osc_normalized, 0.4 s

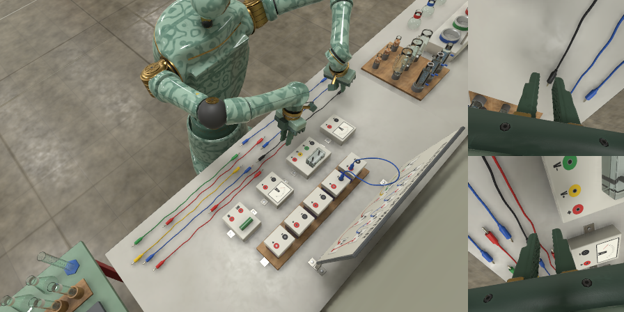R 524 -22 877, 6 -25 -97, 99 -10 9, 18. L 510 321 873, 4 27 -96, -99 -11 -7, 18. Base. Camera 935 -526 1854, -44 28 -85, 68 73 -11

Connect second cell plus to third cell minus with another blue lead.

[-0.335, 0.031, -0.121, -0.386, 0.100, 0.106, 0.67, -0.334, 0.343, -0.119, 0.390, 0.095, -0.108, 0.67, 0.000, 0.000, 0.000]
